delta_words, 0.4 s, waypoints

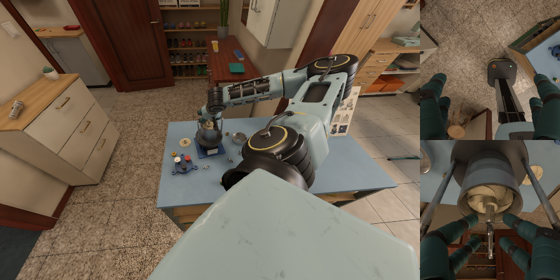R -7 475 547, -15 83 54, -97 0 -26, 31, tips 18 -23 131, 19 25 131, -19 21 131, -19 -21 131. L -424 136 -17, 0 100 0, 55 0 83, 112, tips 19 66 131, 19 -66 131, -19 -66 131, -19 66 131. Base. Head -57 50. Camera 696, 0 77 64, 100 0 0

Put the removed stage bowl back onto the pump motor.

R right 60 up 70 away 10 tipnear 7 tipright 2 open 49t500472501i500526501m500530501r500470501 L near 1 tipaway 0 B500500500
